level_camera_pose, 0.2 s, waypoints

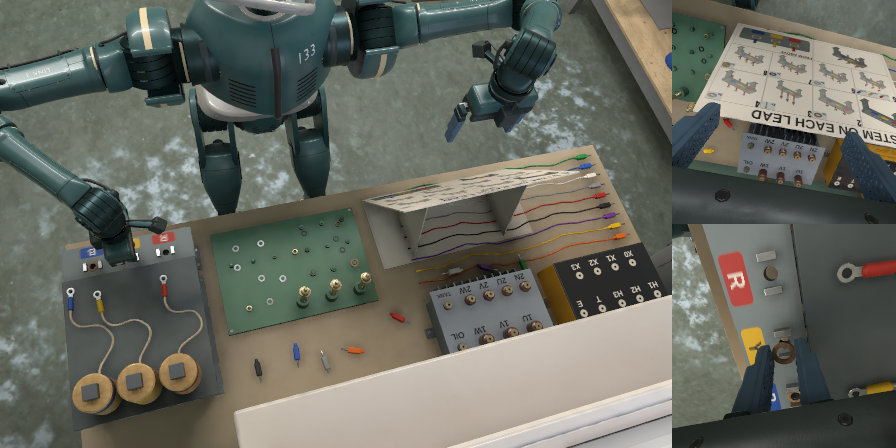R -306 1058 363, 1 100 0, 30 0 -95, 20. L 366 806 543, 0 100 0, 97 0 25, 110. Base. Camera 1987, 11 92 38, 99 -11 0
R424764341501600500530500405020 L591701386500600500597500525110 B500500500

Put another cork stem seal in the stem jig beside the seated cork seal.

R421767341500600501526500403014
